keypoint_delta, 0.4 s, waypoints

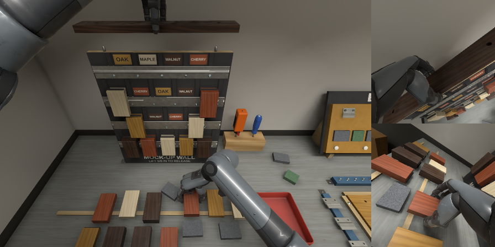R 21 649 327, 0 99 -13, -99 2 14, 34, tips 17 11 124, 27 80 125, 6 44 74, -13 40 66. L -74 98 525, 0 100 0, 0 0 -100, 52, tips 17 -11 123, 27 -80 125, 6 -80 125, -16 -81 121. Base. Head 0 40. Camera 677, 0 64 77, 100 0 0

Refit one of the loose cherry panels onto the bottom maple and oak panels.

R500493499482501503518500498t501523497i498479497m500500495r500500495 L500499499500500516500500486t502473495i501515498m499510498r497503500 B500500500
